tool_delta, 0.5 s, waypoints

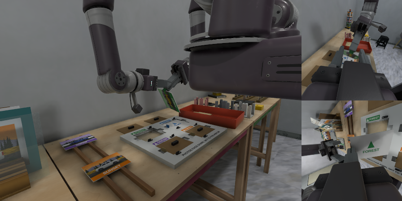R 67 80 655, -69 58 -44, 38 80 47, 1. L 27 59 616, 60 11 79, 79 4 -61, 48. Base. Camera 300, -1 20 98, 100 3 0

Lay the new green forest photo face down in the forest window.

R514529578437524482499 L456482440524438509500 B500500500
